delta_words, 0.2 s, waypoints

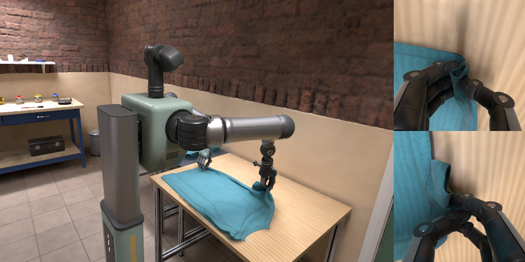R 406 674 1165, 11 99 7, 79 -13 60, 0, tips 0 4 139, 23 -8 140, 0 17 150, -23 -8 141. L 82 719 1489, -2 100 -1, 78 2 62, 2, tips 0 7 141, 23 -9 145, 0 -12 145, -23 -10 145. Base. Camera 737, 1 30 95, 100 -4 0

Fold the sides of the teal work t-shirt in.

R right 0t500514490i500500499m500472489r500499500 L left 2 down 3 near 1 tipaway 0 close 2t500491496i500505498m500507498r500505498 B500500500
